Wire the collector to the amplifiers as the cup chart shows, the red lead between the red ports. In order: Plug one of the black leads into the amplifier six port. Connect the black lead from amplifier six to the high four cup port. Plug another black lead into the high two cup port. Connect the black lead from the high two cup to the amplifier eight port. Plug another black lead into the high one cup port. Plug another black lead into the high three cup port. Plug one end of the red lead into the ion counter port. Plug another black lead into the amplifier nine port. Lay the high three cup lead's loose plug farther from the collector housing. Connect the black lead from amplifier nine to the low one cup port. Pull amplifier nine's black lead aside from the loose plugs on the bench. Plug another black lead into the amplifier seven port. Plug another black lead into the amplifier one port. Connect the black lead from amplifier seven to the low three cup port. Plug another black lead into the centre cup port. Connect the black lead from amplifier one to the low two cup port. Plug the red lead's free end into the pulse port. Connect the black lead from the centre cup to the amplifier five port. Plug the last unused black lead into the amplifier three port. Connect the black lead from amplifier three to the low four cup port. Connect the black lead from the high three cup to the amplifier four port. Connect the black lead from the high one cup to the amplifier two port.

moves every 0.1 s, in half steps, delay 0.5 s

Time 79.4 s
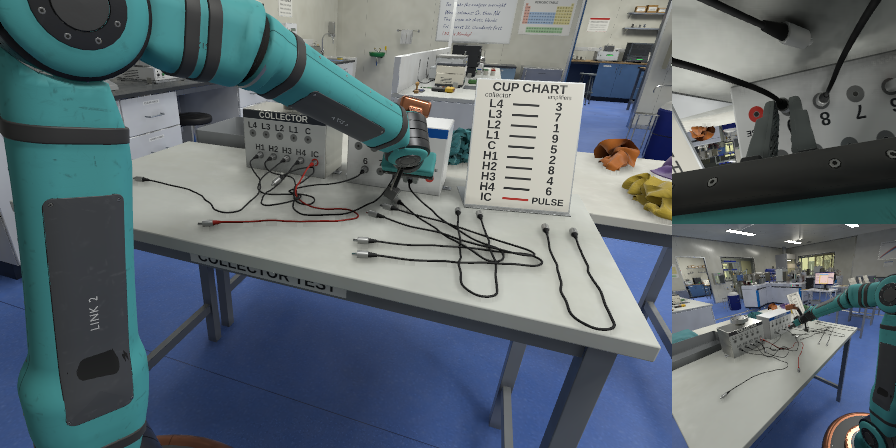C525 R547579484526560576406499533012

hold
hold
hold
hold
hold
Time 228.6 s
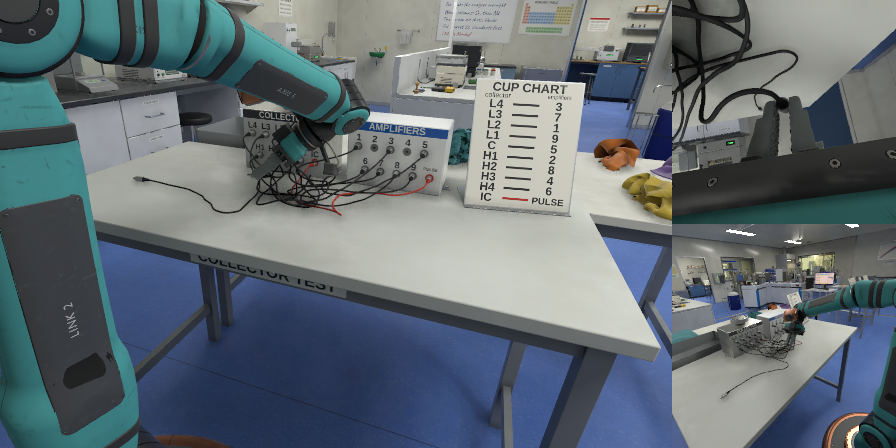C525 R461569456424563515481499402012

R617464506501570498500
R619464507499570497500
R621464511499572497500
R623468519499572497500
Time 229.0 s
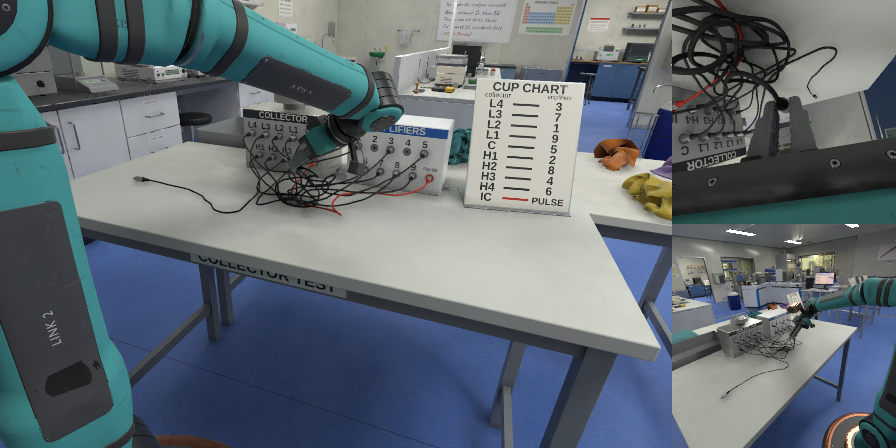C525 R480564458436563544443499418012

R624478534502572497500
R622492553502570497500
R611512572501568498500
R597528587499566497500
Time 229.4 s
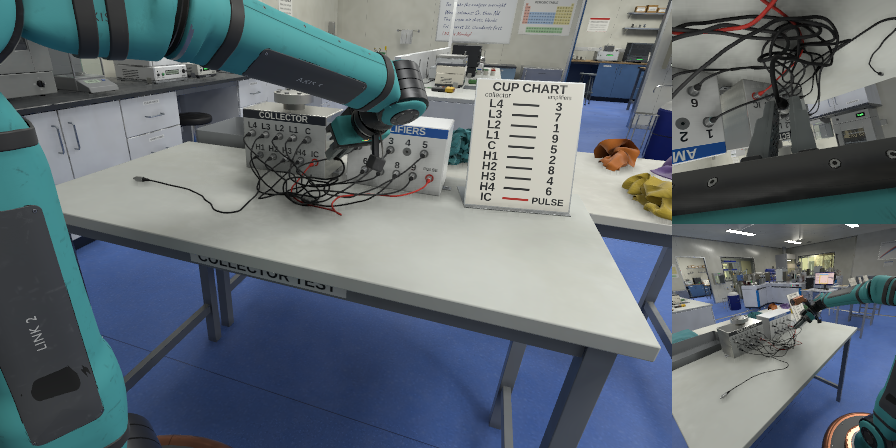C525 R501558459459564566415499448012

R578538592500562496500
R561542589500554496500
R542536575502540497500
R527528557502526497500
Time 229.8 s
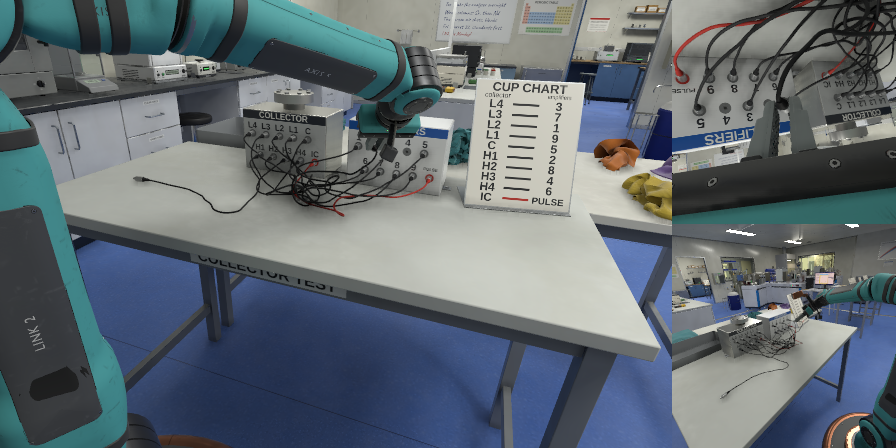C525 R523555464490564576401499488012

R512516535
hold
hold
hold
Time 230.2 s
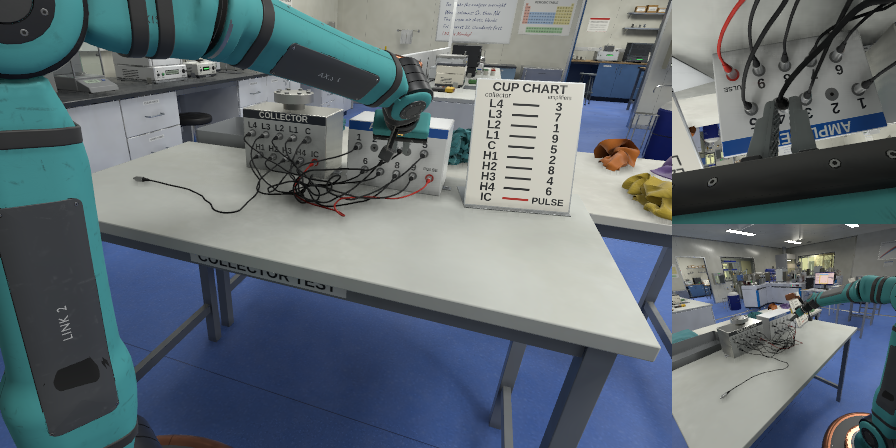C525 R539561479518565574403499525012

hold
hold
R497498501
hold
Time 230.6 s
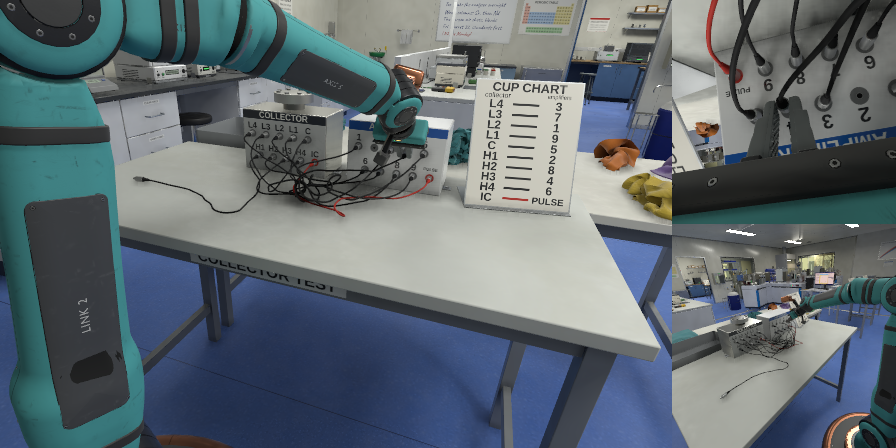C525 R543565486527564572407500536012

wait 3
R499496506
R502496513
R505496519500498500500
R506498522
R506498522502500501500
R505496519503500499500
